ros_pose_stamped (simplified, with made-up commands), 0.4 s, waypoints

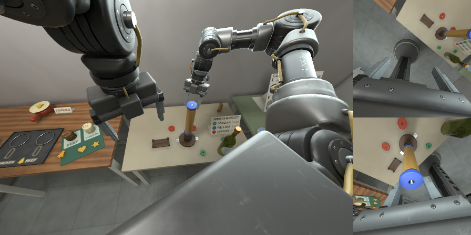R 461 -331 1057, -16 27 -95, -86 -50 0, 57. L 314 -44 1252, 0 0 -100, 0 -100 0, 110. Base. Camera 116 -39 1493, 55 -32 -77, -50 -86 0
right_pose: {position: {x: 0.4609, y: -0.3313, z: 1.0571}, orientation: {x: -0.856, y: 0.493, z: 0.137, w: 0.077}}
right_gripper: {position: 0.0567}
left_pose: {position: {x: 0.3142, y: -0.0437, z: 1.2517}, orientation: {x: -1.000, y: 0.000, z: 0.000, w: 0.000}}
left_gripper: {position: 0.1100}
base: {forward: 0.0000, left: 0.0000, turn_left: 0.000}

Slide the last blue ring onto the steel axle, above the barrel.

right_pose: {position: {x: 0.4605, y: -0.3317, z: 1.0448}, orientation: {x: -0.856, y: 0.493, z: 0.137, w: 0.077}}
right_gripper: {position: 0.0847}
left_pose: {position: {x: 0.3141, y: -0.0436, z: 1.2517}, orientation: {x: -1.000, y: 0.000, z: 0.000, w: 0.000}}
